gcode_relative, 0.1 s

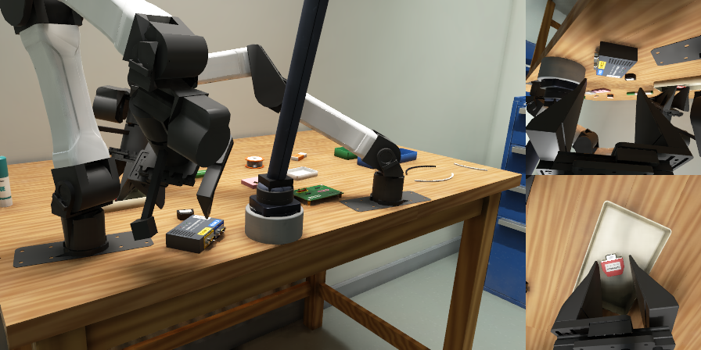R 240 239 25, -20 29 -94, 75 65 4, 44. L -20 165 76, 54 -41 -74, 67 74 8, 73. Camera -633 331 313, 86 -42 -28, -43 -90 3

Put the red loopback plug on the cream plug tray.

T1 G91 G1 X2.8 Y5.2 Z19.7 A1.8 B-1.0 C0.0 S44.2
T2 G91 G1 X0.0 Y0.0 Z0.0 A0.0 B0.0 C0.0 S73.0
